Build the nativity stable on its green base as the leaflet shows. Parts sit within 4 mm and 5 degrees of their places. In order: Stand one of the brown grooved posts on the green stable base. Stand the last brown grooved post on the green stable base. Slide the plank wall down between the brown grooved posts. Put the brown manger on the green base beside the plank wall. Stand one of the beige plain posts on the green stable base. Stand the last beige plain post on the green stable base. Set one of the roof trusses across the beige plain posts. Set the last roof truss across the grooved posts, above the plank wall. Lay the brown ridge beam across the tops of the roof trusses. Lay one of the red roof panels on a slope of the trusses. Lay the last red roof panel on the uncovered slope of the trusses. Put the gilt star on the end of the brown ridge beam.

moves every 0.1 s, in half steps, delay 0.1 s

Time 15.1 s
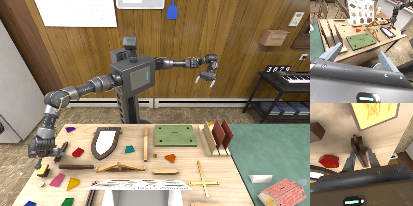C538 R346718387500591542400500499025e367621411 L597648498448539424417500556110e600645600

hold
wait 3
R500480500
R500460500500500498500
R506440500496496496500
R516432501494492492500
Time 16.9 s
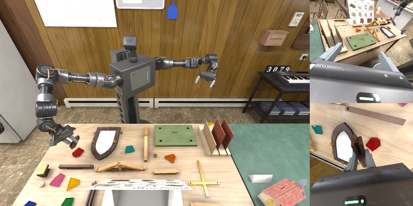C538 R385686389537593508420536451023e341601443 L597648498448539424417500556110e600645600

R639458520468470464500
R643460520468470466500
R641466522468472468500
R644468524468472468500
R644470524468472470500
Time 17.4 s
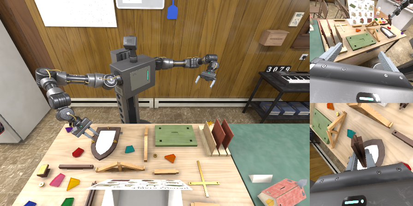C538 R419677394560580496446537424023e336610445 L597648498448539424417500556110e600645600

R644470524468472470500
R646474524468472472500
R644476526468472472500
R644480526468470472500
R642480526468470472500
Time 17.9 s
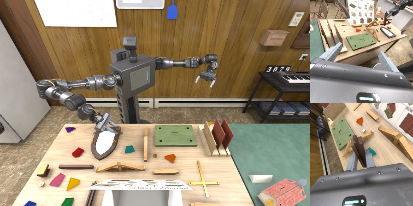C538 R453671400578562494475523406023e343625430 L597648498448539424417500556110e600645600

R644484526470472474500
R644486528473474476500
R640490526479478481500
R640494526483484485500
R640498524489492491500
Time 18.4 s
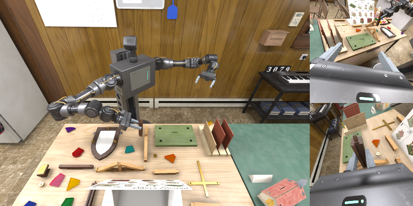C538 R488668407590544501499504400023e369652409 L597648498448539424417500556110e600645600

R638500524e657560447
R636504522e656542459
R637508520
R635514518500500500500
R637516516
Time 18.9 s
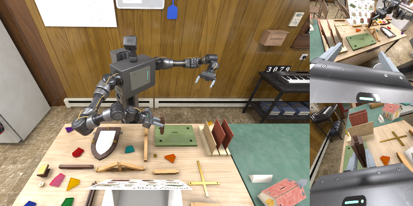C538 R522668412591542502502500400023e407663399 L597648498448539424417500556110e600645600

R635524512
R633530510
R630538505
R622544501
R602558496
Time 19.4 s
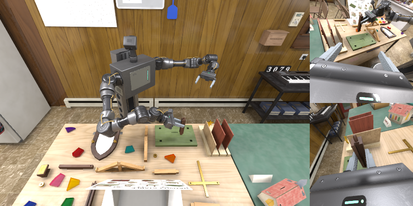C538 R555675415591542503503500400023e438669404 L597648498448539424417500556110e600645600

R578564494
R546556493
R520538495
R504520494
R498510496
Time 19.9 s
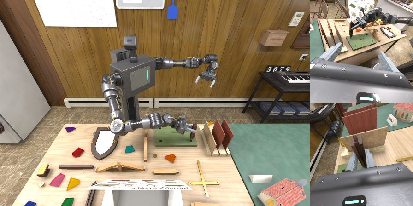C538 R570686415591542502502500400023e446674408 L597648498448539424417500556110e600645600

hold
hold
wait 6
R498500500
R498504500
R500508500
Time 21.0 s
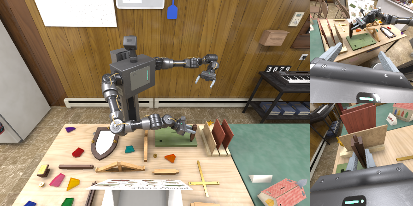C538 R569687414591542502502500400023e446674409 L597648498448539424417500556110e600645600

R500512498
R500512500500502502500
R500510500
R500508502
R500508500
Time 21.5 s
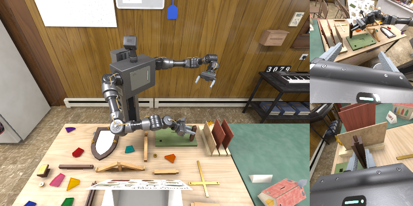C538 R569690414591543501501500400023e446675409 L597648498448539424417500556110e600645600

R500510500
R498510500
R498510500
R498508500
R500510500
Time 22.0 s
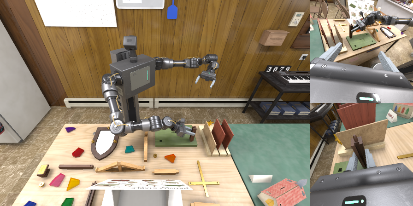C538 R569692414591542501501500400023e445677409 L597648498448539424417500556110e600645600

R500510500
R500510500
R498508500
R498506500
hold
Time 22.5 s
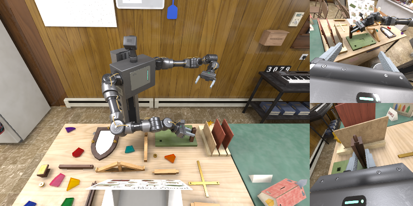C538 R569694414591542501501500400023e445678410 L597648498448539424417500556110e600645600

R500504500
hold
hold
R500500500500500500500
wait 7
R500500500500500500516
hold
hold
hold
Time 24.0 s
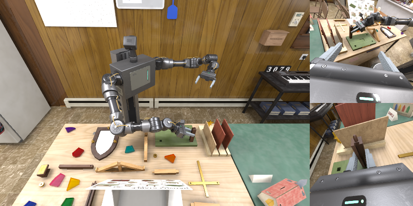C538 R569694414591542501501500400027e445678410 L597648498448539424417500556110e600645600

hold
hold
hold
hold
hold
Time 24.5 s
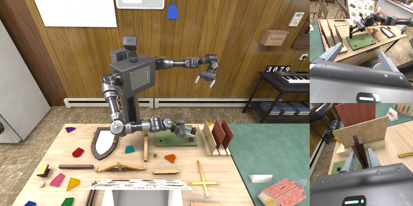C538 R569694414591542501501500400039e445678410 L597648498448539424417500556110e600645600

R500498502
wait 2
R500500500
hold
R492498498
R474492499
R454482499
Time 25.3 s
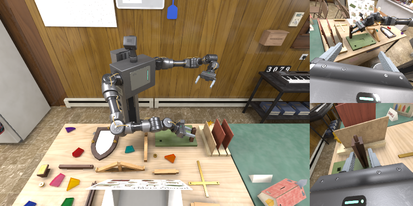C538 R569694414591542501501500400039e445678410 L597648498448539424417500556110e600645600

R440474499
R430466500498498502500
R422458502498498504500
R410446505494494508500
R396438510491490517500
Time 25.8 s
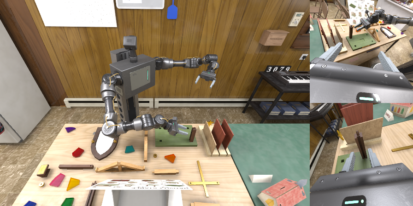C538 R553686415590544501502499400039e429673403 L597648498448539424417500556110e600645600

R384434509484486527500
R378436507480484535500
R372440503476480539500
R370446499474478540500e447362481
R363450494472478540500e427346490 Le500498502
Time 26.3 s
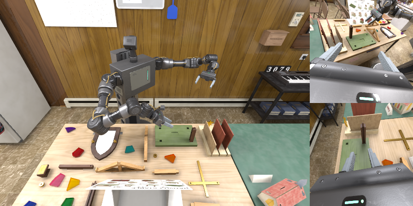C538 R527673416579562504514488402039e419653397 L597648498448539424417500556110e600645600

R359452488470480540500e412344503
R359458482470480538500e413362519
R360464476468478536500e412384529
R360472468468478536500e410402537
R358478462466478534500e410418543
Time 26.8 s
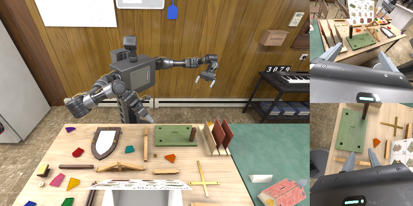C538 R494662413556583497537471411039e399620399 L597648498448539424417500556110e600645600

R359488456466480532500e410438545
R361496448466482530500e410460545
R383504451473486524500e422478541
R420506465483492515500e444490529
R457504478492496508500e471494518
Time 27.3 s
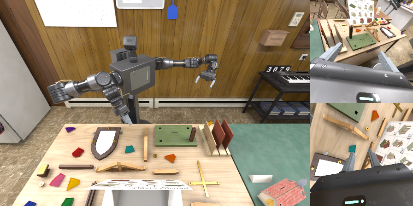C538 R459660402536591479559460429039e374607410 L597648498448539424417500556110e600644600

R481502491
hold
R500498500
hold
hold
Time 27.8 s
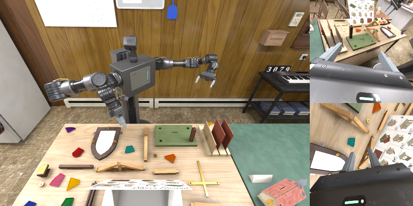C538 R455660400534591477560460431039e373607411 L597648498448539424417500556110e600645600

B500500496
B500500488
B500500478
B500500468
R496502498 L498498496 B500500460
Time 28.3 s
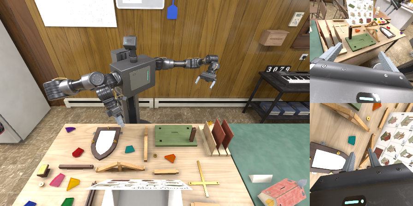C538 R449660400533591476558460428039e365607416 L595648492445539426420500560110e603645592

B500500452
R498500500 L498500498 B500500445
B500500439
R498498500 B500500432
B500500426
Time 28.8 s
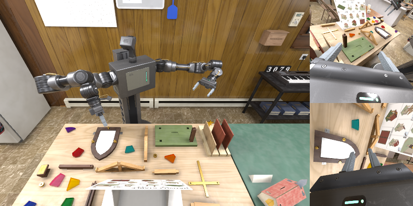C538 R421660402528591470543460419039e340607436 L581648465432539438433500574110e608645559

R496500501 L497498499 B500500423
B500500420
B500500415
L500500500 B500500415
B500500415
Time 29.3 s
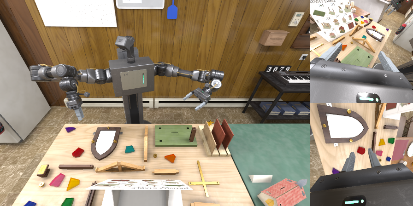C538 R383660415519591464520460410039e316607464 L555648434418539458454500589110e607645522

L500500500 B500500413
B500500414
B500500418
B500500422
B500500427
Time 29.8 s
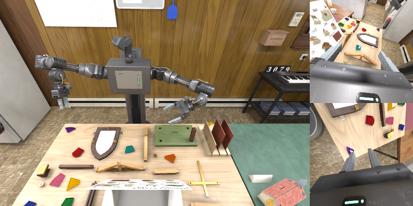C538 R343660444506591460490460409039e295607517 L511648405409539487486500599110e587645467

B500500430
B500500437
R501500498 L502500501 B500500443
B500500451
B500500459
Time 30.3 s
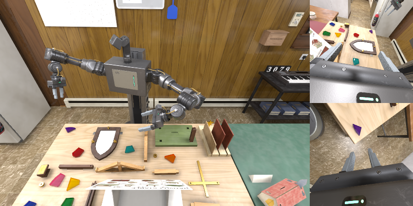C538 R323660469497591459470460413039e292607546 L478648395408539507508500600110e569645443

B500500467
L502500501 B500500475
R501500498 L502500501 B500500484
R503500497 L504500500
hold
